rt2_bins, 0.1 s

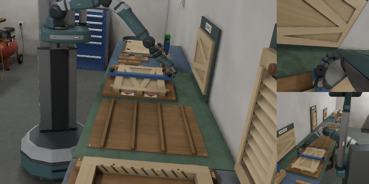R 435 644 54, -19 31 -93, 85 53 0, 49, tips 16 15 124, 25 79 125, 7 79 125. Base. Camera 2093 -124 643, -88 30 -37, 30 95 8

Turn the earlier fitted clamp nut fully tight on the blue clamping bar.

0 128 127 128 128 128 128 134 128 128 128 127 127 128 128 128 128 128 128 128
